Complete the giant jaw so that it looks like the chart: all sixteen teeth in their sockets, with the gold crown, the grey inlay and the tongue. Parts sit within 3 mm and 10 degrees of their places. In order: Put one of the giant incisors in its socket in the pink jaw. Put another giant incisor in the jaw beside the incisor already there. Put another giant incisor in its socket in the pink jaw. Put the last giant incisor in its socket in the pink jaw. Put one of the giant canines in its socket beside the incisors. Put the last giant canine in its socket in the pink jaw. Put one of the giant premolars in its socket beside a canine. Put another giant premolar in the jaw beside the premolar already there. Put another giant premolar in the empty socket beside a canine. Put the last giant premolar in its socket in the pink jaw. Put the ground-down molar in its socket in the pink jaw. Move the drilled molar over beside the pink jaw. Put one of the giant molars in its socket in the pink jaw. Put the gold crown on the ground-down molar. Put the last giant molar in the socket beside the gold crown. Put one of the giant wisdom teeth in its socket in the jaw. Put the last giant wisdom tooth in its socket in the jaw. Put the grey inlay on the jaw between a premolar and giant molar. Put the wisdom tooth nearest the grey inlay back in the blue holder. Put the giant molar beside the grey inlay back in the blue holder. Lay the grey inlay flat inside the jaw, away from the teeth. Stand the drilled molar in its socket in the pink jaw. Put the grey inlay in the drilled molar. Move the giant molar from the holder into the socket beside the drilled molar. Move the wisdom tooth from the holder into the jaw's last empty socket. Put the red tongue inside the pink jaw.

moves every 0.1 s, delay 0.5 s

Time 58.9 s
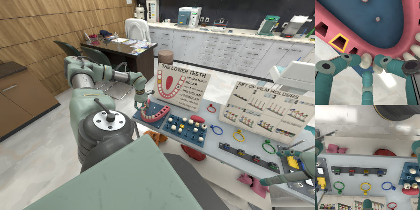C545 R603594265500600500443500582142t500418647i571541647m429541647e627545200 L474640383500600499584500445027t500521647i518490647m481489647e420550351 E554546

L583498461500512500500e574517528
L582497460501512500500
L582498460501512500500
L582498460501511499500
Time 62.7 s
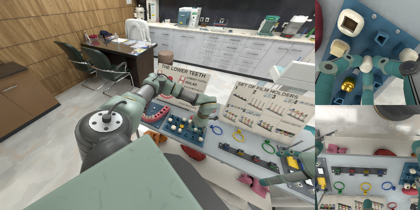C545 R602595265500600500443500582142t500418647i571541647m429541647e626545200 L564649342500600500553500415018t500517646i515492646m485492646e498573362 E554546

L421495540500492500500
L420498540500492500500
L421498541500492500500
L421498540500491501500
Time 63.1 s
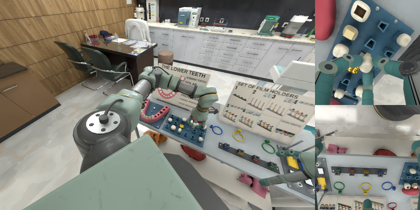C545 R602595265500600500443500582142t500418647i571541647m429541647e626545200 L558635345500600500555500416018t500517646i515492646m485492646e491565365 E554546

L420499540500491501500
L420499540500491501500
L420498541500492500500
L421498540500492500500
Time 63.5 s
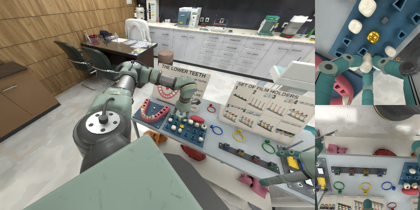C545 R603595265500600500443500582142t500418647i571541647m429541647e626545200 L535632357501600500561500421018t500517646i515492646m485492646e467561368 E554546

L423498539500492500500
L428501536500492501500
L436506531501493501500
L450512524501495501500
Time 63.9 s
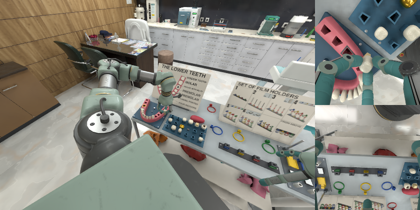C545 R603595266500600500443500582142t500418647i571541647m429541647e626546200 L511632370500600500569500427018t500517646i515492646m485492646e443556363 E554546

L466519516501497500500
L480518509
L491513504500499500500
hold
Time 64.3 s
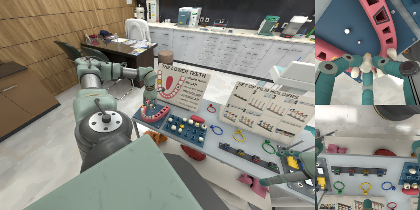C545 R603595266500600500443500582142t500418647i571541647m429541647e627546200 L488632383500600500575499433018t500517646i515492646m485492646e426551355 E554546

L499501499
hold
hold
hold
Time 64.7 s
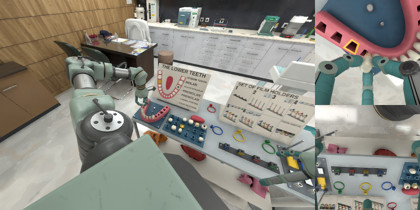C545 R603595266500600500443500582142t500418647i571541647m429541647e627546200 L475637389500600500578500437018t500517646i515492646m485492646e421550352 E554546

hold
hold
L501498498
hold
